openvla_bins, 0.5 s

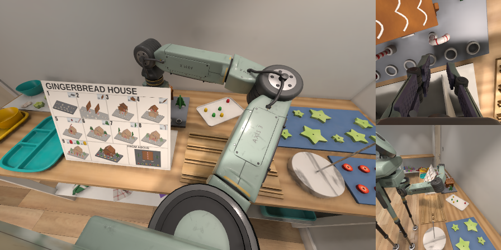R -119 -62 588, 0 64 77, 92 30 -24, 28. Base. Head 13 50. Camera 1341, 0 -64 -77

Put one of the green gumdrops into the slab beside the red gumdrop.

222 132 126 128 155 161 59 128 128 128 128 128
